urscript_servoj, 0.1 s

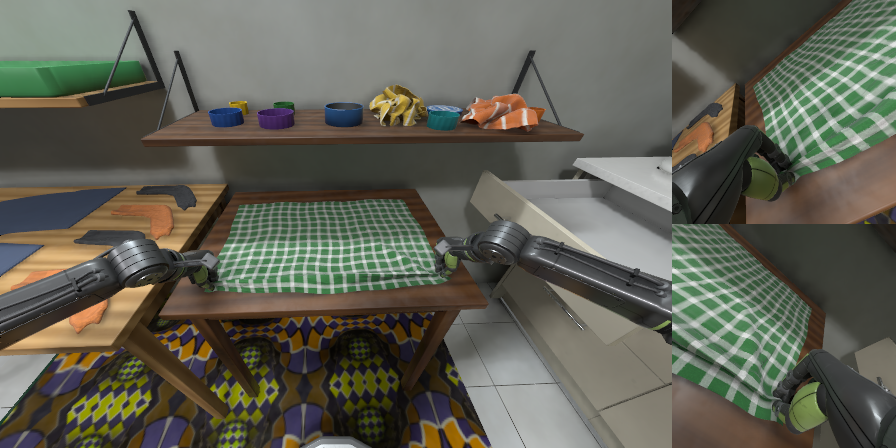R joints 72 64 -79 108 55 -60 47, 516 -288 765, 0 0 -100, 100 8 0, 0, tips 14 32 123, 21 47 124, 6 46 124, -13 47 121, -27 49 109. L joints 61 74 -69 119 50 -64 55, 468 322 765, 0 -1 -100, -100 -8 0, 0, tips 15 -38 124, 20 -52 126, 4 -54 124, -12 -47 122, -28 -49 109. Torso joints 263. Base. Head 0 38. Camera 106 0 1244, 79 0 -62, 0 -100 0
servoj([1.2584, 1.1251, -1.3781, 1.8927, 0.9638, -1.0497, 0.8132]) # right
rq_move(255) # right
set_thumb([0.014, 0.032, 0.123]) # right
set_index([0.021, 0.047, 0.124]) # right
set_middle([0.006, 0.046, 0.124]) # right
set_ring([-0.013, 0.047, 0.121]) # right
set_little([-0.027, 0.049, 0.109]) # right
servoj([1.0617, 1.2855, -1.1979, 2.0688, 0.8798, -1.1176, 0.9682]) # left
rq_move(255) # left
set_thumb([0.015, -0.038, 0.124]) # left
set_index([0.020, -0.052, 0.126]) # left
set_middle([0.004, -0.054, 0.124]) # left
set_ring([-0.012, -0.047, 0.122]) # left
set_little([-0.028, -0.049, 0.109]) # left
set_torso([0.263])
set_base([0.000, 0.000, 0.0000])
set_head([0.0015, 0.6643])

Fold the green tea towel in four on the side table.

servoj([1.2528, 1.1244, -1.3826, 1.8905, 0.9598, -1.0459, 0.8130]) # right
set_thumb([0.018, 0.061, 0.111]) # right
set_index([0.019, 0.031, 0.116]) # right
set_middle([0.005, 0.038, 0.120]) # right
set_ring([-0.012, 0.046, 0.121]) # right
set_little([-0.028, 0.049, 0.109]) # right
servoj([1.0576, 1.2845, -1.2019, 2.0645, 0.8772, -1.1178, 0.9683]) # left
set_thumb([0.019, -0.070, 0.109]) # left
set_index([0.019, -0.032, 0.117]) # left
set_middle([0.004, -0.046, 0.121]) # left
set_base([0.000, 0.000, 0.0002])
set_head([0.0015, 0.6620])
